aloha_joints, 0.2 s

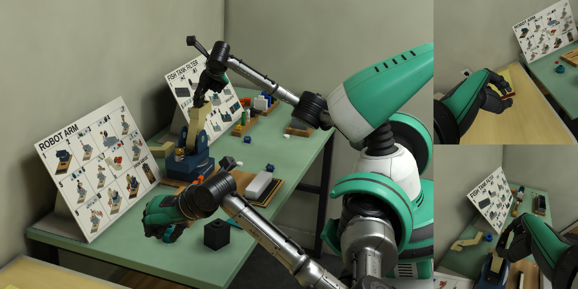R joints 105 27 -53 66 23 -113 110, 710 -309 273, 49 2 -87, -2 -100 -3, 23, tips 16 21 124, 15 73 125, 6 45 63, -10 43 56, -22 41 50. L joints 111 108 -68 118 105 -66 16, 449 410 236, 17 -26 -95, -99 -1 -17, 13, tips 15 -33 124, 24 -60 126, 6 -61 125, -10 -40 66, -22 -39 59. Torso joints 145. Base. Camera -55 1328 910, 36 -84 -41, -92 -40 2
[1.929, 1.882, -1.184, 2.051, 1.830, -1.154, 0.285, 0.13, 0.015, -0.033, 0.124, 0.024, -0.060, 0.126, 0.006, -0.061, 0.125, -0.010, -0.040, 0.066, -0.022, -0.039, 0.059, 1.825, 0.479, -0.920, 1.145, 0.401, -1.972, 1.912, 0.24, 0.016, 0.021, 0.124, 0.015, 0.073, 0.125, 0.006, 0.045, 0.063, -0.010, 0.043, 0.056, -0.022, 0.041, 0.050, 0.145, 0.000, 0.000, 0.000]

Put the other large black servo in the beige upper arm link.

[1.929, 1.881, -1.184, 2.050, 1.830, -1.153, 0.284, 0.13, 0.015, -0.032, 0.124, 0.024, -0.060, 0.126, 0.006, -0.061, 0.126, -0.010, -0.040, 0.066, -0.021, -0.039, 0.059, 1.824, 0.476, -0.922, 1.142, 0.400, -1.971, 1.915, 0.08, 0.015, 0.033, 0.122, 0.016, 0.061, 0.123, 0.006, 0.045, 0.063, -0.010, 0.043, 0.056, -0.021, 0.041, 0.051, 0.145, 0.000, 0.000, 0.000]
